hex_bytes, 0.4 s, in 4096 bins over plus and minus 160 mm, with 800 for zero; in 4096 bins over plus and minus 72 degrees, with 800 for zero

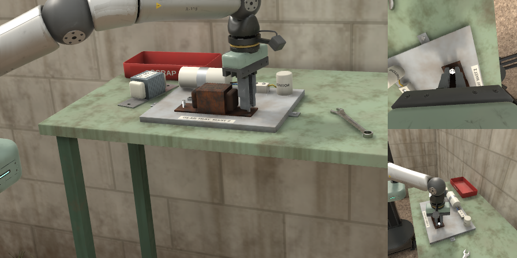R 82 470 1328, 0 100 0, -62 0 -79, 12. Camera 1388, -3 37 93, 100 8 0

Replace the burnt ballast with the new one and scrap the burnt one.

7FF7FC78F8007FF7D2FF6
